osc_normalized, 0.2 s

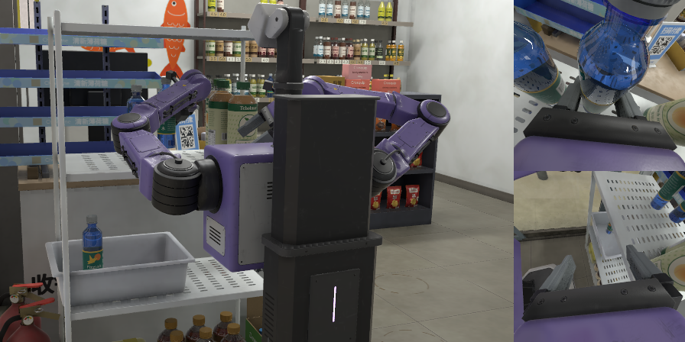R 348 -41 479, 36 70 -62, 93 -18 33, 94. L 727 71 494, 80 18 -57, 22 -98 -1, 58. Camera -1114 626 694, 89 -42 -18, -43 -90 2

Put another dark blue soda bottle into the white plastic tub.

[0.000, 0.000, 0.000, 0.000, 0.000, 0.000, -1.00, -0.200, 0.007, 0.023, -0.002, 0.018, 0.000, -0.04]
